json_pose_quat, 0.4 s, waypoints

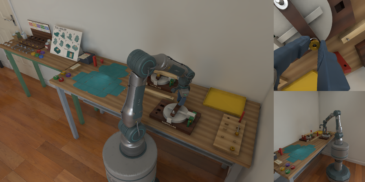R 442 -83 108, 11 12 -99, 69 70 16, 24. Base. Camera -508 -497 987, 60 50 -62, 63 -78 -2
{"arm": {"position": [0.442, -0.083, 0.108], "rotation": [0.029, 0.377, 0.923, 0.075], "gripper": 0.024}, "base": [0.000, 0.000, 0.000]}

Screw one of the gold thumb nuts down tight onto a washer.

{"arm": {"position": [0.445, -0.089, 0.108], "rotation": [0.055, 0.682, 0.727, 0.063], "gripper": 0.000}}
